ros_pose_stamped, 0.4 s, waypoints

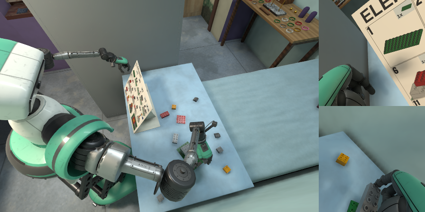R 342 -569 817, -1 0 -100, -54 -84 1, 64, tips 15 -7 124, 15 99 126, 6 45 63, -10 42 57, -22 41 52. L 606 200 868, 0 0 -100, -88 47 0, 14, tips 15 -27 124, 15 -67 125, 7 -43 74, -10 -40 66, -21 -39 60. Base. Camera 39 -489 1697, 44 30 -85, 53 -85 -3
right_pose: {position: {x: 0.3421, y: -0.5690, z: 0.8167}, orientation: {x: 0.960, y: -0.282, z: -0.002, w: 0.003}}
right_gripper: {position: 0.0640}
right_thumb: {thumb_x: 0.0150, thumb_y: -0.0073, thumb_z: 0.1245}
right_index: {index_x: 0.0151, index_y: 0.0989, index_z: 0.1255}
right_middle: {middle_x: 0.0060, middle_y: 0.0446, middle_z: 0.0632}
right_ring: {ring_x: -0.0098, ring_y: 0.0416, ring_z: 0.0568}
right_little: {little_x: -0.0219, little_y: 0.0413, little_z: 0.0518}
left_pose: {position: {x: 0.6060, y: 0.2001, z: 0.8679}, orientation: {x: 0.514, y: -0.858, z: -0.002, w: 0.000}}
left_gripper: {position: 0.0137}
left_thumb: {thumb_x: 0.0150, thumb_y: -0.0266, thumb_z: 0.1243}
left_index: {index_x: 0.0151, index_y: -0.0671, index_z: 0.1251}
left_middle: {middle_x: 0.0065, middle_y: -0.0435, middle_z: 0.0737}
left_ring: {ring_x: -0.0097, ring_y: -0.0403, ring_z: 0.0661}
left_little: {little_x: -0.0210, little_y: -0.0389, little_z: 0.0595}
base: {forward: 0.0000, left: 0.0000, turn_left: 0.000}

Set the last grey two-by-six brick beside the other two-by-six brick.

right_pose: {position: {x: 0.3513, y: -0.5051, z: 0.7936}, orientation: {x: 0.978, y: -0.209, z: -0.005, w: -0.002}}
right_gripper: {position: 0.0495}
right_thumb: {thumb_x: 0.0152, thumb_y: 0.0173, thumb_z: 0.1278}
right_index: {index_x: 0.0160, index_y: 0.0737, index_z: 0.1281}
right_middle: {middle_x: 0.0060, middle_y: 0.0451, middle_z: 0.0629}
right_ring: {ring_x: -0.0103, ring_y: 0.0424, ring_z: 0.0560}
right_little: {little_x: -0.0214, little_y: 0.0409, little_z: 0.0521}
left_pose: {position: {x: 0.6063, y: 0.2000, z: 0.8673}, orientation: {x: 0.515, y: -0.857, z: 0.000, w: -0.001}}
left_gripper: {position: 0.0128}
left_thumb: {thumb_x: 0.0151, thumb_y: -0.0265, thumb_z: 0.1243}
left_index: {index_x: 0.0150, index_y: -0.0673, index_z: 0.1251}
left_middle: {middle_x: 0.0065, middle_y: -0.0436, middle_z: 0.0739}
left_ring: {ring_x: -0.0098, ring_y: -0.0406, ring_z: 0.0654}
left_little: {little_x: -0.0212, little_y: -0.0393, little_z: 0.0592}
